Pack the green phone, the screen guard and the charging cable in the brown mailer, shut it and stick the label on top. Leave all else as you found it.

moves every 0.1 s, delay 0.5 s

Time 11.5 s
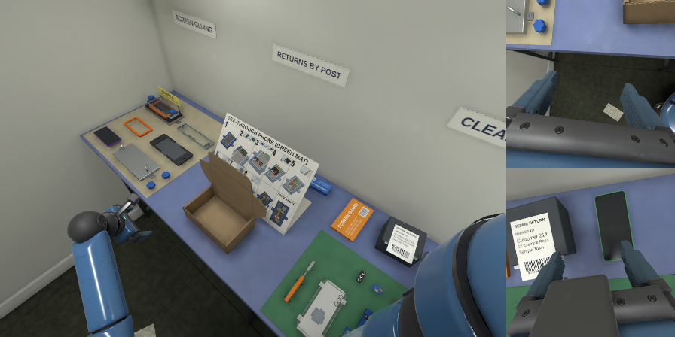C548 R645683316532585543579501439086e555657261 L410678351504585553567537435094e439654251

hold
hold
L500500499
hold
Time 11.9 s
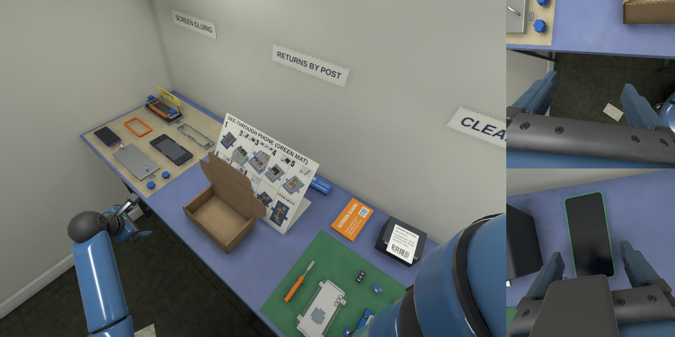C548 R658697314532585542579501439086e563656264 L410678351504585553567537435094e439654251

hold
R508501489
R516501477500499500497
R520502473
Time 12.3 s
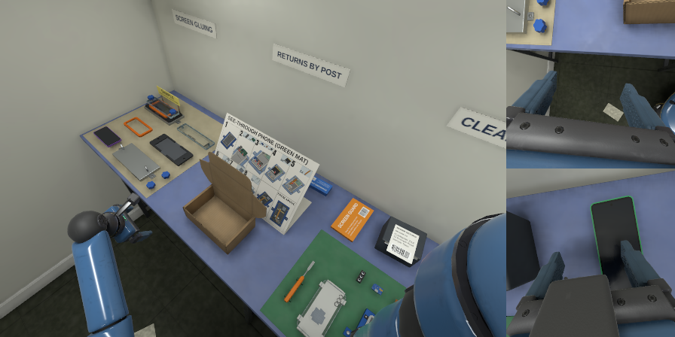C548 R659699316533585542579500438086e565656264 L410678351504585553567537435094e439654251

R520505477
R515508490
R510511503
R508512509
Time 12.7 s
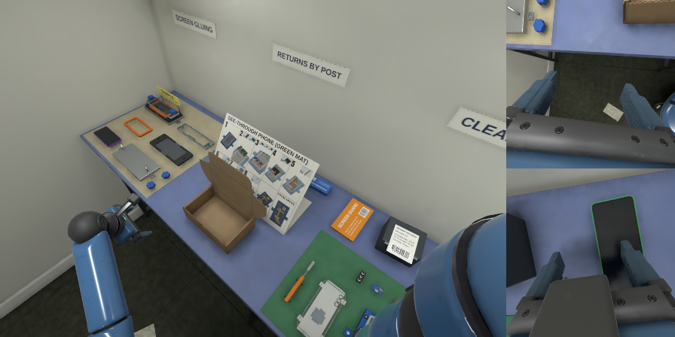C548 R662699312533585542579500439086e566655264 L410678351504585553567537435094e439654251

R506511509
R504506505
R501502501
hold
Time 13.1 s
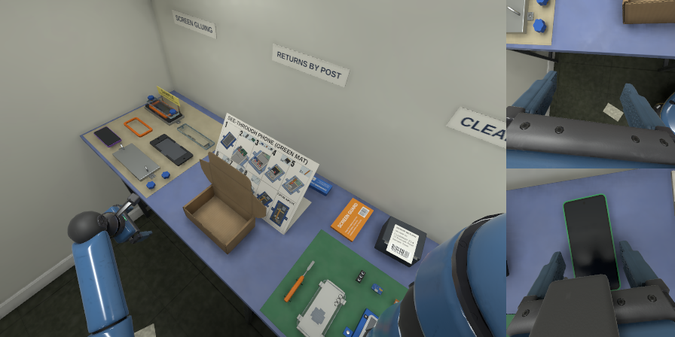C548 R669702306532585543579500439083e571654264 L410678351504585553567537436094e439654252

R499500500500500500496
hold
R500500500500500500496
hold
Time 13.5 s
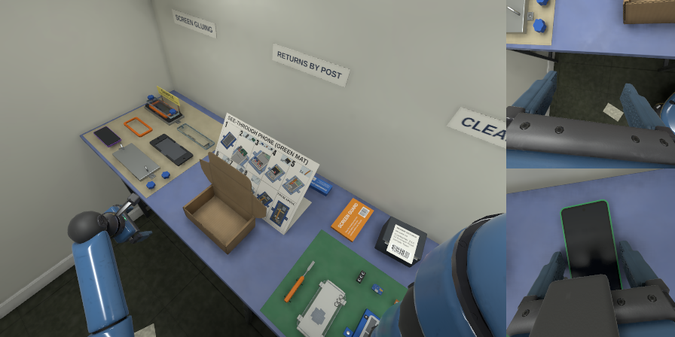C548 R672706309532585542579500439083e575654265 L410678351504585553567537435094e439654251

R500500500500500500496
hold
R500499500500500500496
R500499500500500500496
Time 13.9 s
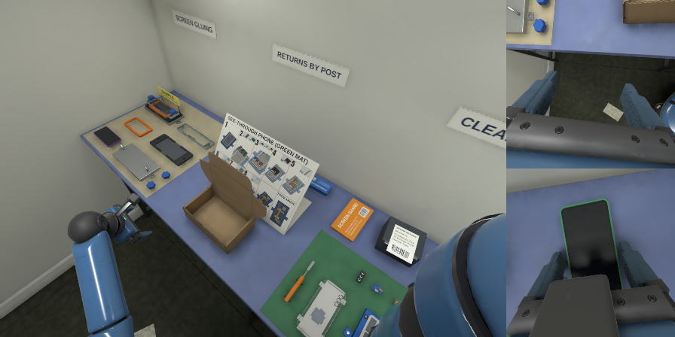C548 R671706309532585542579500439083e575654265 L410678351504585553567537435094e439654251

hold
R500500500500500500496
hold
R500500499500500500496
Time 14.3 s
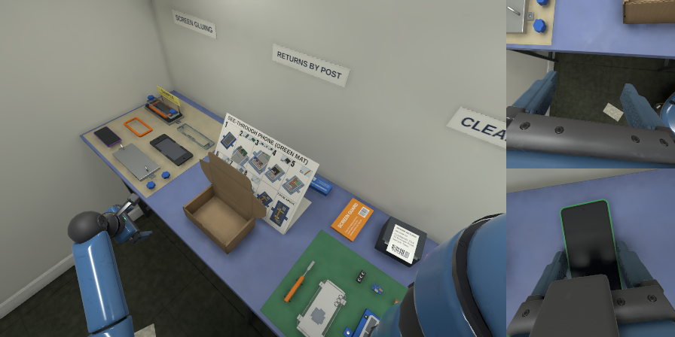C548 R671706309532585542579500439075e575654265 L410678351504585553567537435094e439654251

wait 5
R497490497
R494479493
R486470484500498500500
R475466478500495500500
R463464487500489500500
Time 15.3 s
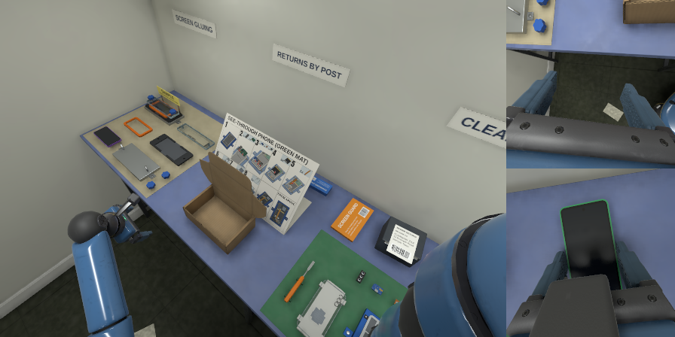C548 R671706309532585542579500439074e575654265 L410678351504585553567537435094e439654251

R455464500500481500500
R451467514500478500500
R449470524500478501500
R448474530499478501500
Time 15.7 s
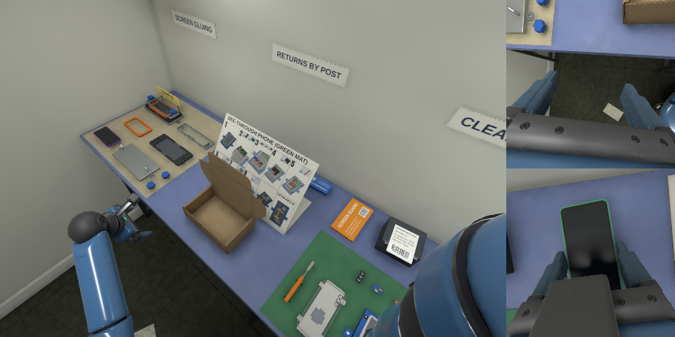C548 R666697303531585543581500441074e571654264 L410678351504585553567537435094e439654251

R449476532500480500500
R449477532501482500500
R448479532500483501500
R447480533500484501500
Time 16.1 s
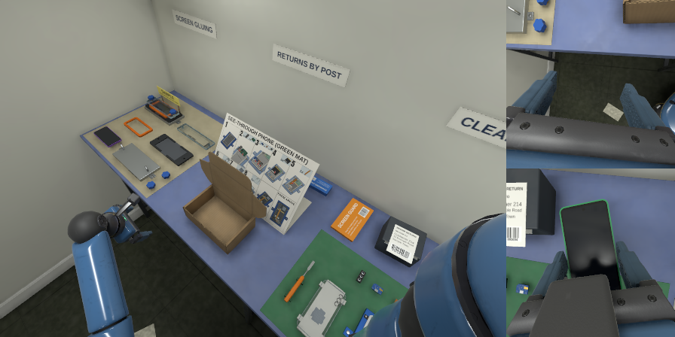C548 R647682305519585549593500464074e562656262 L410678351504585553567537436094e439654251

R447480533501485500500
R447481532501486500500
R446482530501487501500
R445482528501487501500
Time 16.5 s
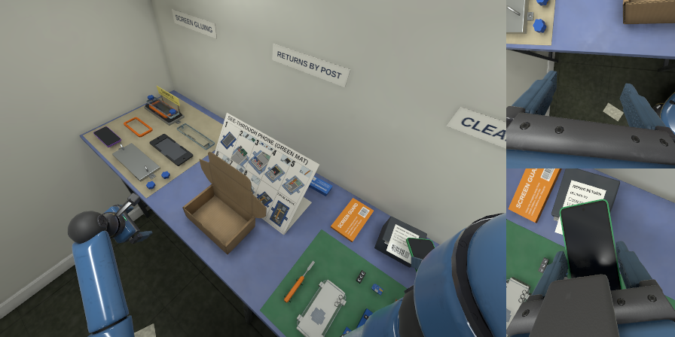C548 R622671320503586551600500495074e555657261 L410678351504585553567537436094e439654251

R444483526501487501500
R443483524500488501500
R441484521500489500500
R440484518501489500500
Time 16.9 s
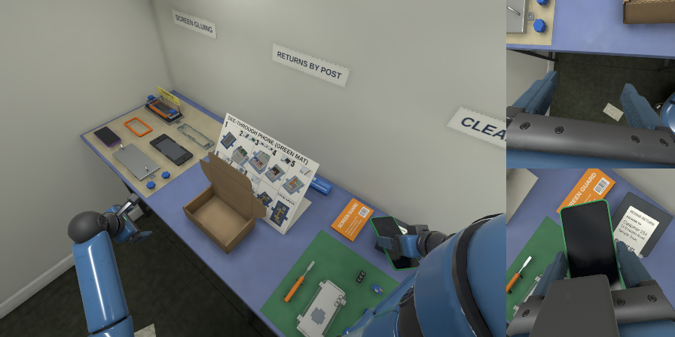C548 R601664332494586551599499513074e553657260 L410678351504585553567537436094e439654251

R439485514501489501500
R438486509501489501500
R437487504501490501500
R437489499500490501500
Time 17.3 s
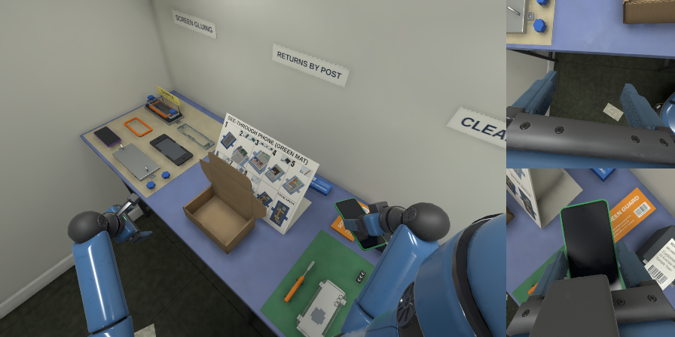C548 R573656344484586549595499532074e553657262 L410678351504585553567537436094e439654251

R437491494500490501500
R437494489501491501500
R437498486501491501500
R438502483500491501500
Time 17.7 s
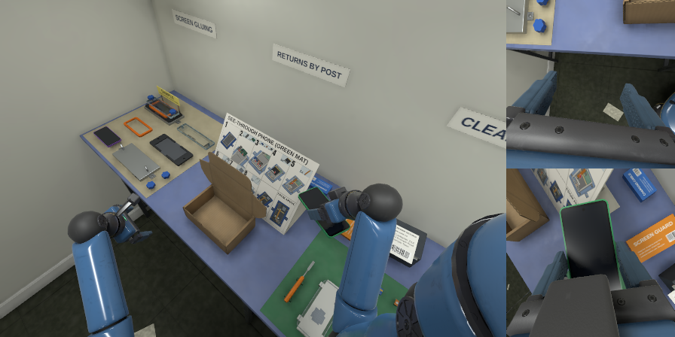C548 R550651348478586547589499545074e553656264 L410678351504585553567537435094e439654251

R439506482500492501500
R440513484500492501500
R442521490500491501500
R448529503500492501500
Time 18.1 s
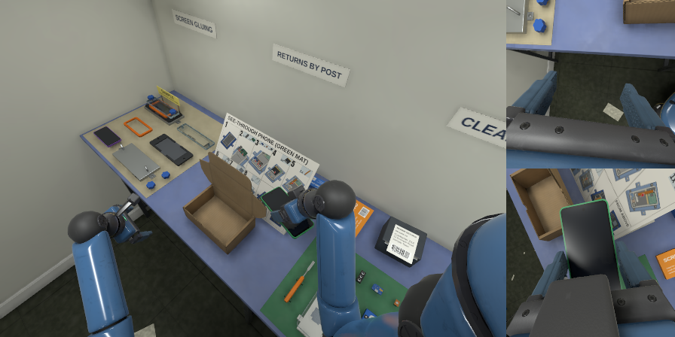C548 R523648344471585544583499556074e551656266 L410678351504585553567537435094e439654251

R454535516500493501500
R462537529500494501500
R470537537501496501500
R476537542501497501500
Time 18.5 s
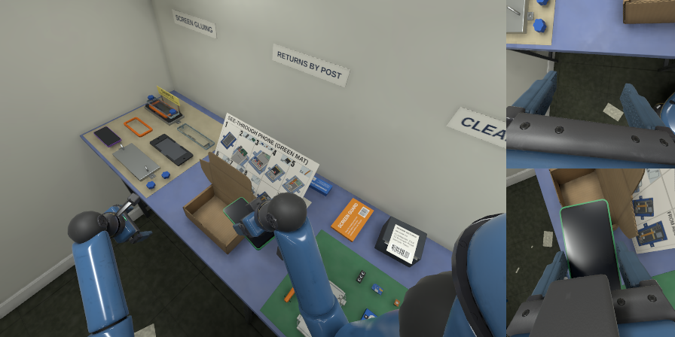C548 R494654337465585539574499567074e549656265 L410678351504585553567537436094e439654251

R481535543500497501500
R486527536500497501500
R491519527
R495509514
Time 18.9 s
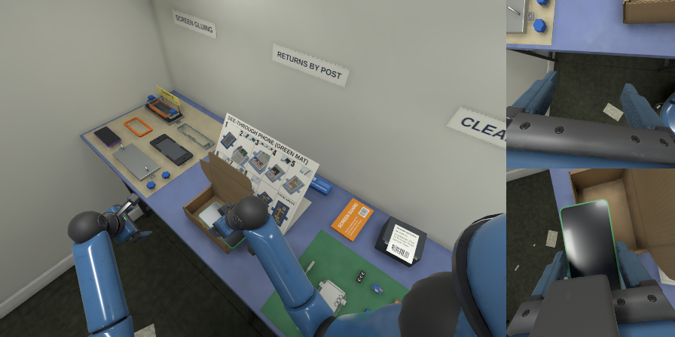C548 R479668346462585536569500573074e545656269 L410678351504585553567537436094e439654251

R499502504501500500500
R500499500
hold
hold
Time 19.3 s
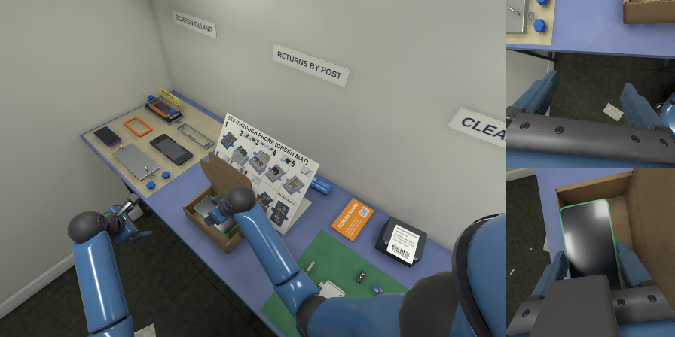C548 R471682363460585534566501575074e539654278 L410678351504585553567537435094e439654251

hold
R503509504500500500490
R506520507
R506530505
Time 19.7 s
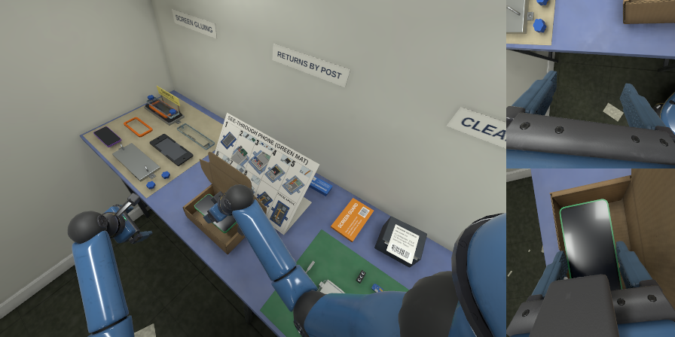C548 R470683365460585535566500575074e538653281 L410678351504585553567537435094e439654251

R503535502
R502532501
R501527500
R500518499
R500511499500500500513
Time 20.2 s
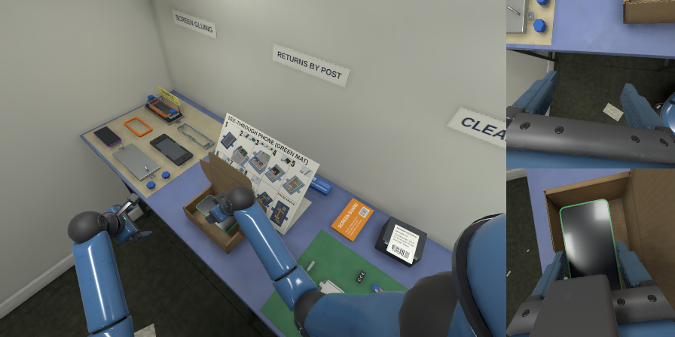C548 R472688367460585535566500576074e539653281 L410678351504585553567537435094e439654251

R501505500
R501501500
hold
hold
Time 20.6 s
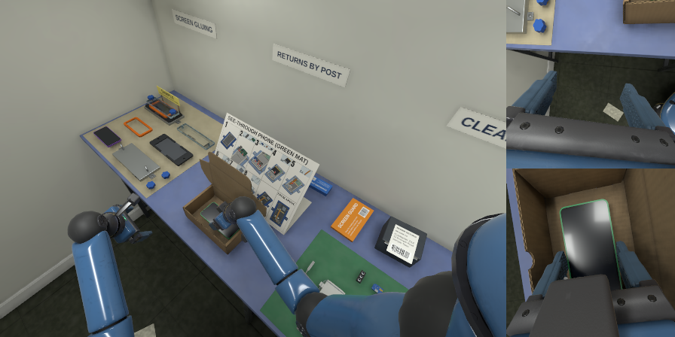C548 R472702368460585535566500575073e539653280 L410678351504585553567537435094e439654251

hold
hold
hold
R499487499
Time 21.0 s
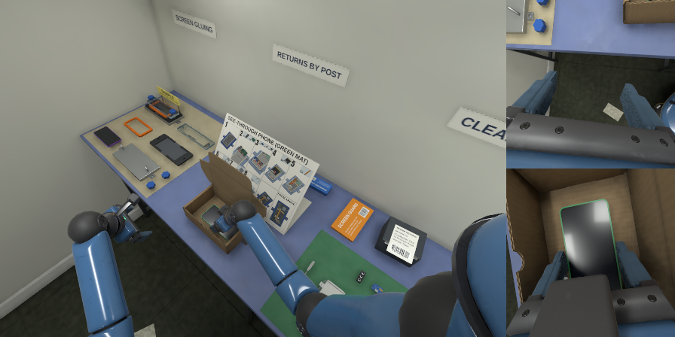C548 R472705368460585535566500575074e539653280 L410678351504585553567537435094e439654251

R499473499
R499462499
R498459497
R499467495
R503479491500502500508
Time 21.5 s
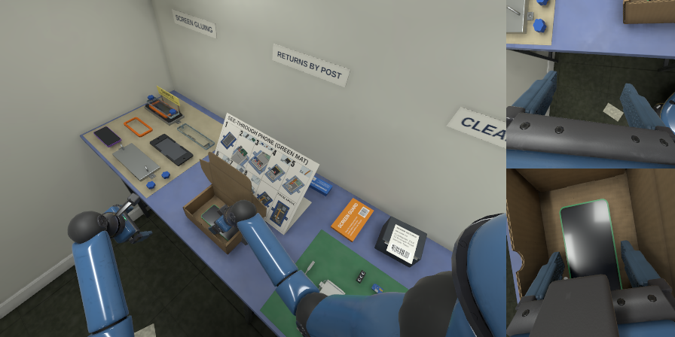C548 R473705367460585535566500575086e540653280 L410678351504585553567537435094e439654251

R510484478500508500500
R519486465500514500500
R531488460500520500500
R541491460499524500500
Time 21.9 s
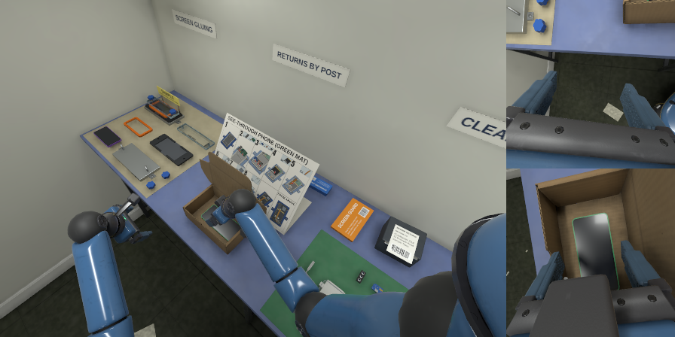C548 R472689367460585535566500575086e539653280 L410678351504585553567537435094e439654251

R550496467499527500500
R557501476499528500500
R561505486500528500500
R563507493500528499500
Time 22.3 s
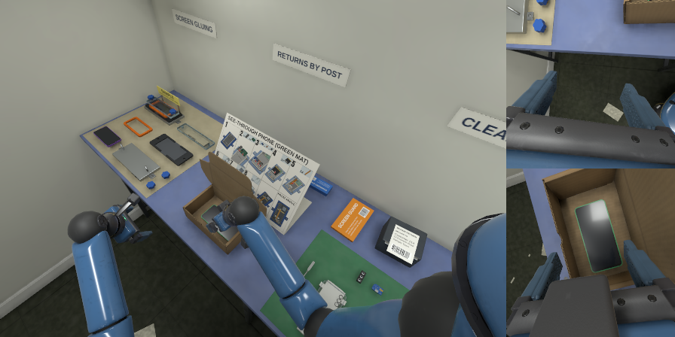C548 R481681353468585542579500561094e546656268 L410678351504585553567537435094e439654251

R563508499499527499500
R564508504499525500500
R564509508500524500500
R563508511500523499500
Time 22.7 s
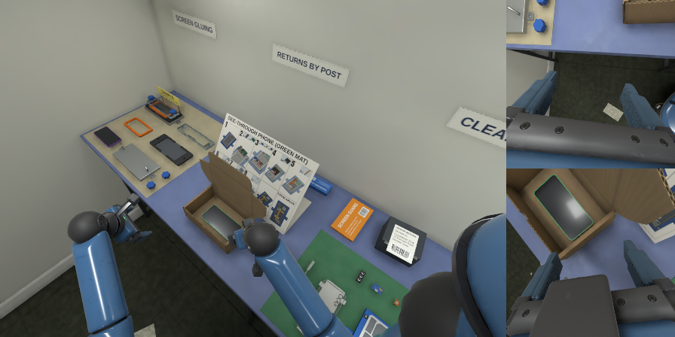C548 R504681342487585551597501524094e558656252 L410678351504585553567537435094e439654251

R562507514499522499500
R562507515499521499500
R561506516500520499500
R561506517500519499500
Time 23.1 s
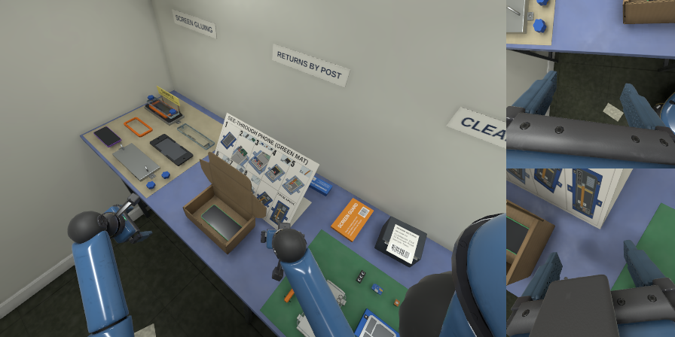C548 R529684343504586552599501490094e561655244 L410678351504585553567537435094e439654251

R560506518500517499500
R559508520500516499500
R555514522500513499500
R548521523500509499500
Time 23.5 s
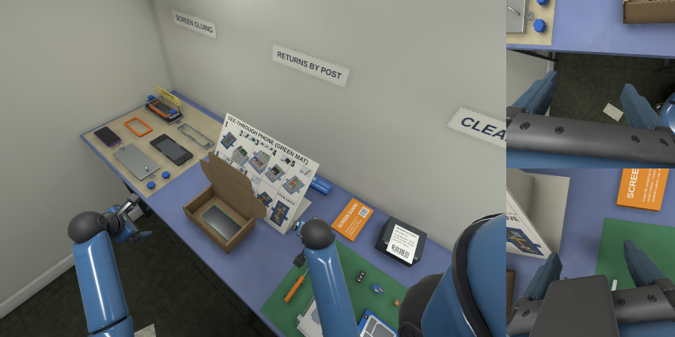C548 R556686349520586547591501459094e555655244 L410678351504585553567537435094e439654251

R534523520500505500500
R520520516
R509511509
R503503502500500499500
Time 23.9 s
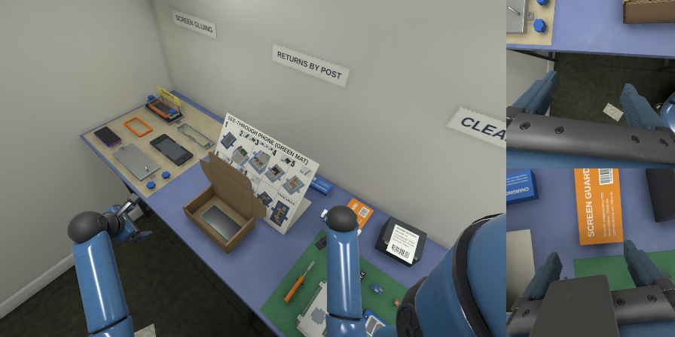C548 R581690357532586540578501437094e552656254 L410678351504585553567537436094e439654251

hold
hold
R502506505
R505511510
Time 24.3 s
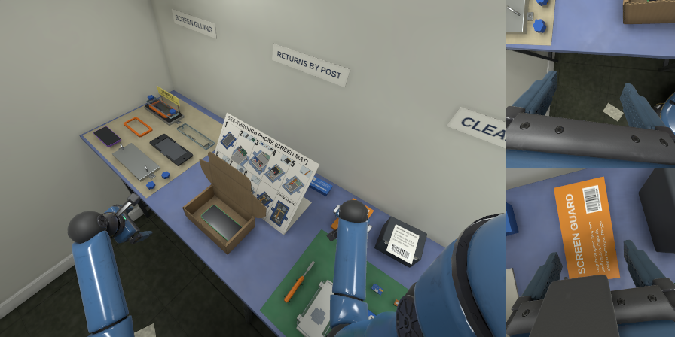C548 R594699365534586538574500432094e554656265 L410678351504585553567537435094e439654251

R507512511
R506510509
R506510507
R506508505
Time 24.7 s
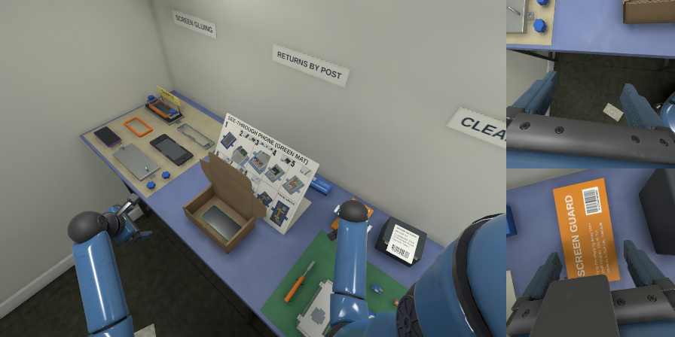C548 R594700366535586538574500433094e554656267 L410678351504585553567537436094e439654251

R503504503
hold
R500500500
R500500500500500500497
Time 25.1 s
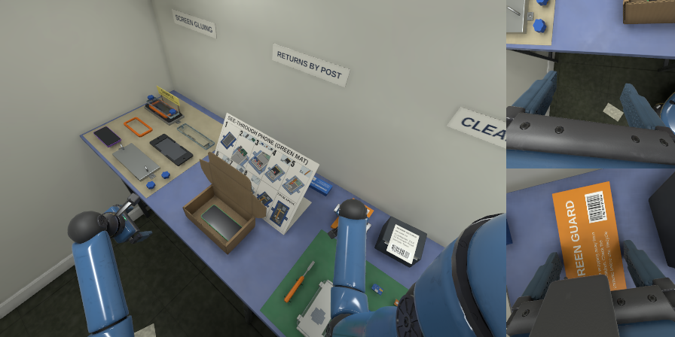C548 R597705369535586537574500432094e555656270 L410678351504585553567537435094e439654251

hold
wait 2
R500500499500500500497
hold
R500500500500500500497
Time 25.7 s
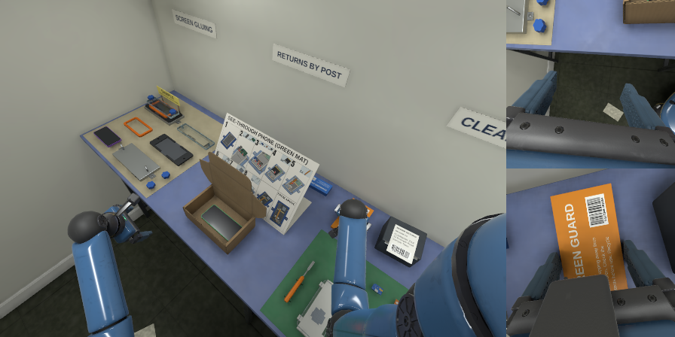C548 R598706371535586538574500433094e556656272 L410678351504585553567537435094e439654251

hold
hold
hold
R498490497
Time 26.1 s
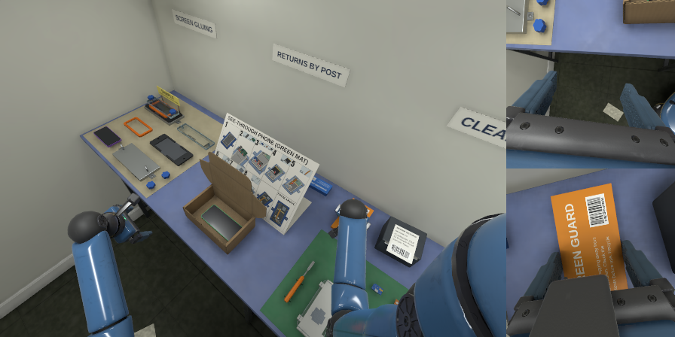C548 R598706371535586538574500433090e556656272 L410678351504585553567537435094e439654251

R493479493
R483472483
R473470472
R464475465500498500500
R458481462500497500500
R454485462500496500500
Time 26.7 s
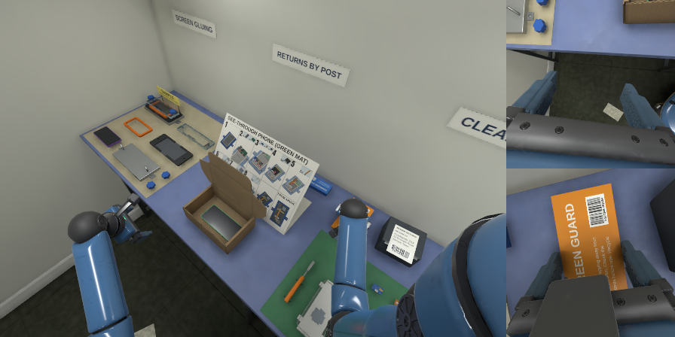C548 R597703370535586538574500433089e555656271 L410678351504585553567537435094e439654251

R451488464500494500500
R450491465500493500500
R449492466499492500500
R447492468499491501500
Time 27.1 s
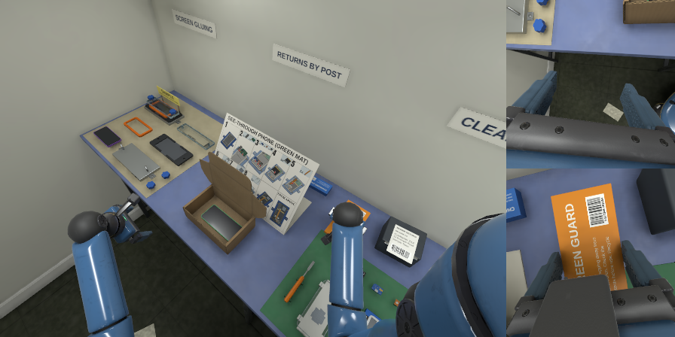C548 R584692357534586538575500434089e552657259 L410678351504585553567537435094e439654251

R445492471500491501500
R444492474500489500500
R442493477500487500500
R441493481500486501500
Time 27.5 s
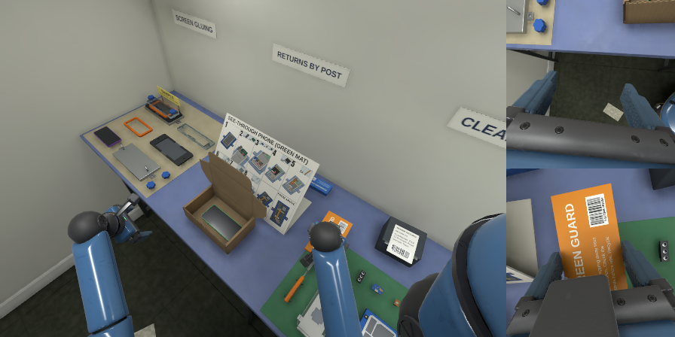C548 R563687341531586541581500441089e554655241 L410678351504585553567537435094e439654251

R439492484499484501500
R436492490499482500500
R435493496500479500500
R434493505500475501500
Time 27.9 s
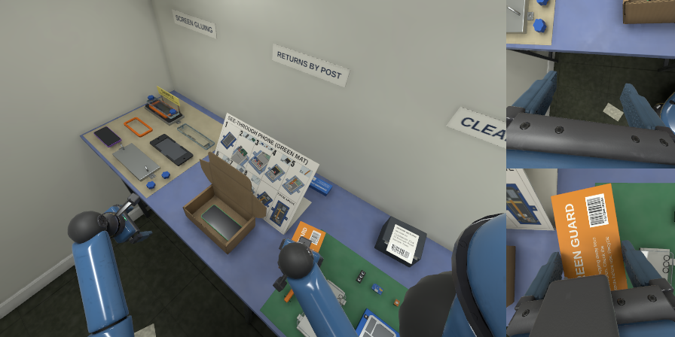C548 R539683329524586546589499454089e566652237 L410678351504585553567537436094e439654251

R436494514499472501500
R441496526499469501500
R447499537500466501500
R457503546500465501500
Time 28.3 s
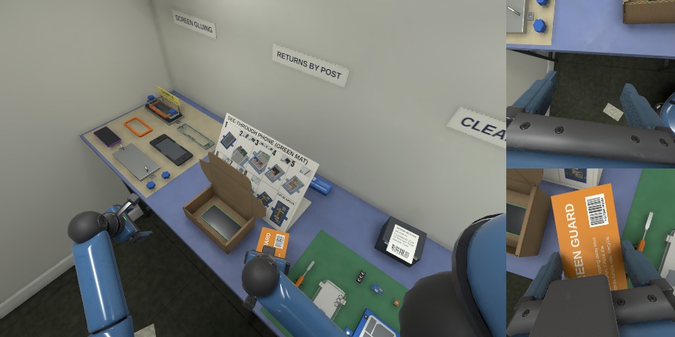C548 R512680323512586550597499477089e568654248 L410678351504585553567537435094e439654251

R468506552500467500500
R478508556501470500500
R485510555501473501500
R492509545500480501500
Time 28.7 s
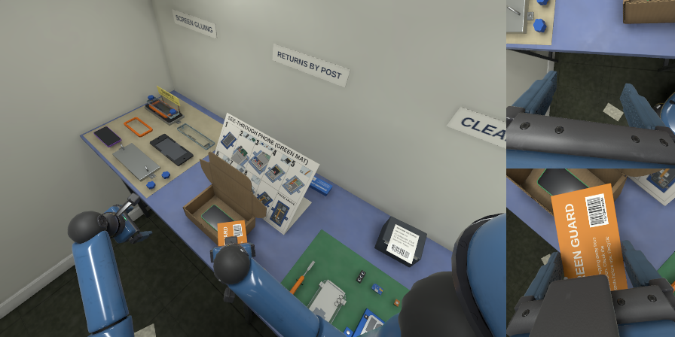C548 R486678331490586549598500521089e555657258 L410678351504585553567537436094e439654251

R496506533500487501500
R498503518501493501500
hold
hold
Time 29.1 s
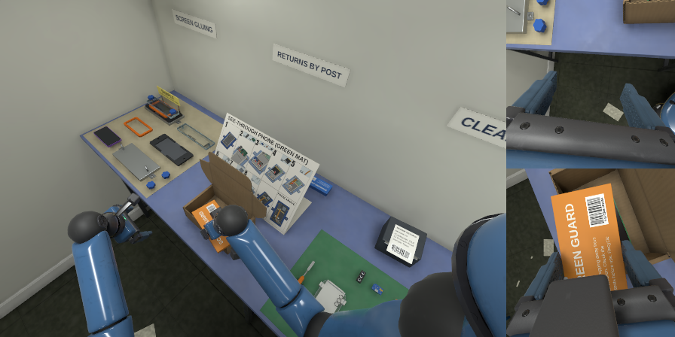C548 R473681353468586539577500563089e543655270 L410678351504585553567537436094e439654251

hold
R503508504500500500490
R506518508500500500490
R505528507500500500490
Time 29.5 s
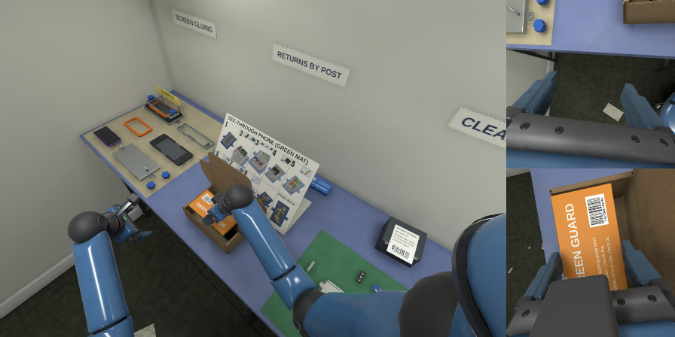C548 R471684364461586533565501576089e538653281 L410678351504585553567537435094e439654251

R503533504
R502530502
R501524500500500500490
R501517499500500500490
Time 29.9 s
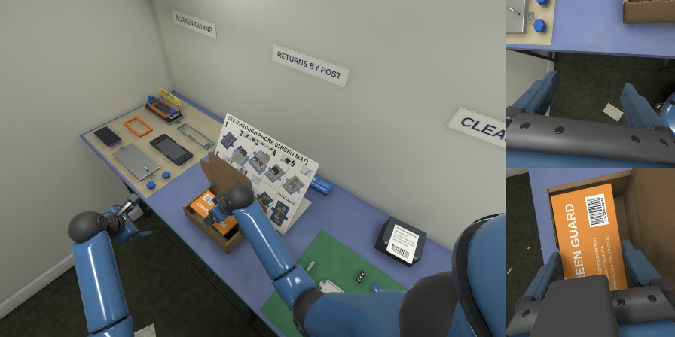C548 R472686366461586533565500576089e538653281 L410678351504585553567537436094e439654251

R501510500500500500509
R500504500
R500501500
hold
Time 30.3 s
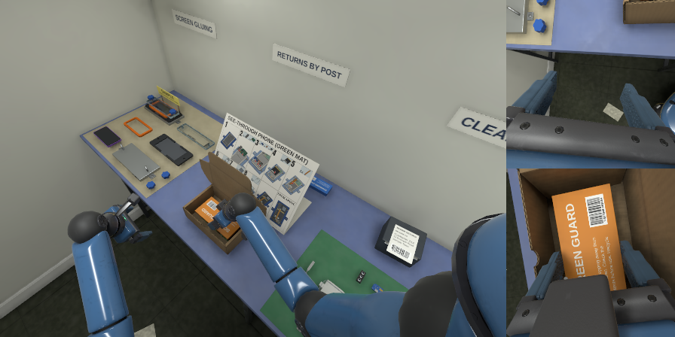C548 R473701367461586533565500576085e539653281 L410678351504585553567537435094e439654251

hold
hold
hold
R499486499
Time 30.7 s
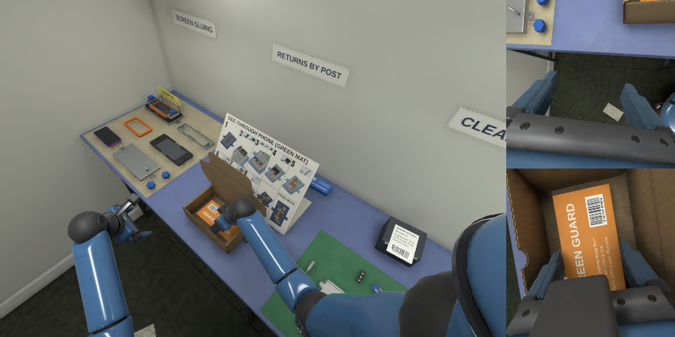C548 R473704367461586533565501576091e539653281 L410678351504585553567537435094e439654251

R499472499
R499464498
R498462497
R495467492
R493475484500500500480
R497477468
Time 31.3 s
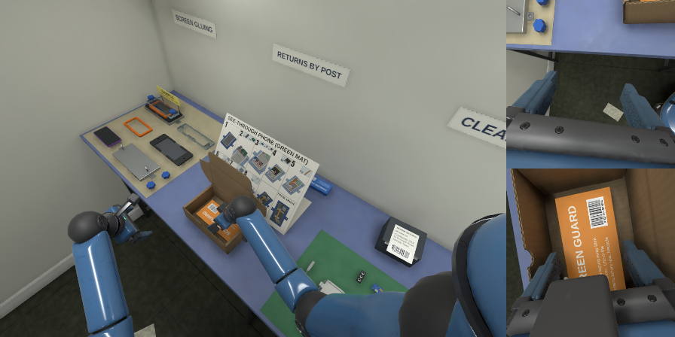C548 R473698367461586533565500576094e539653281 L410678351504585553567537435094e439654251

R505476455
R520480451
R535486454500500500500
R547492463
